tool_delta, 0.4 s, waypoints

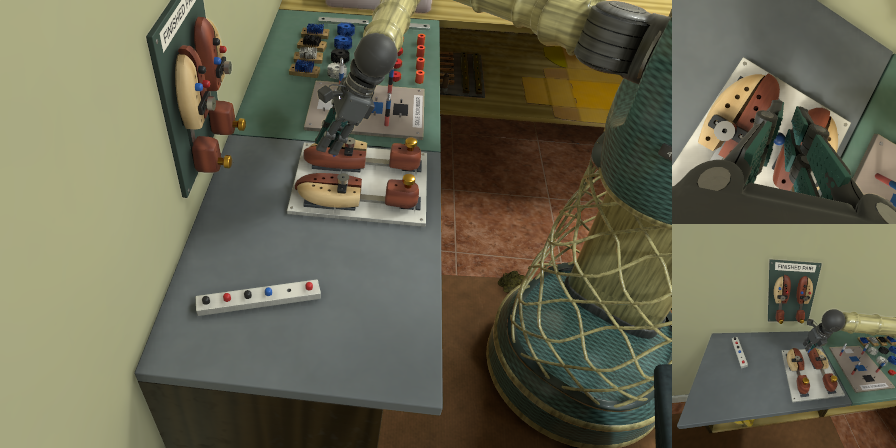R -3 837 1078, -40 91 -6, -14 1 99, 14. Base. Camera 953, 1 71 70, 100 -2 0

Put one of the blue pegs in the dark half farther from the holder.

R484537498504501491486 B500500500
